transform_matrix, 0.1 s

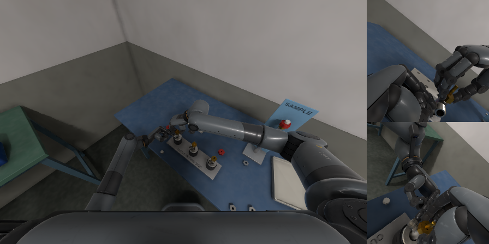R 508 31 120, -1 -1 -100, 35 94 -1, 18, tips 16 30 123, 25 65 125, 6 63 124, -13 40 60. L 502 68 85, -13 -96 -26, -99 13 0, 0, tips 23 -44 81, 24 -48 124, 6 -44 75, -13 -40 67. Base. Head 0 52. Camera 125 -1 695, 62 0 -79, 0 -100 0
right matrix: -0.936 0.351 -0.008 0.508 0.351 0.936 -0.010 0.031 0.004 -0.012 -1.000 0.120; gripper: 0.018; thumb: 0.016 0.030 0.123; index: 0.025 0.065 0.125; middle: 0.006 0.063 0.124; ring: -0.013 0.040 0.060
left matrix: -0.035 -0.991 -0.129 0.502 -0.253 0.133 -0.958 0.068 0.967 -0.001 -0.255 0.085; gripper: 0.000; thumb: 0.023 -0.044 0.081; index: 0.024 -0.048 0.124; middle: 0.006 -0.044 0.075; ring: -0.013 -0.040 0.067
base: 0.000 0.000 0.000
head: 0.000 0.907

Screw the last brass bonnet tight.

right matrix: -0.706 0.708 -0.001 0.508 0.708 0.706 0.006 0.033 0.005 0.004 -1.000 0.121; gripper: 0.004; thumb: 0.018 0.041 0.120; index: 0.024 0.058 0.122; middle: 0.006 0.060 0.122; ring: -0.013 0.041 0.058
left matrix: -0.035 -0.991 -0.128 0.502 -0.253 0.133 -0.958 0.068 0.967 -0.001 -0.255 0.085; thumb: 0.023 -0.044 0.080; index: 0.024 -0.049 0.124
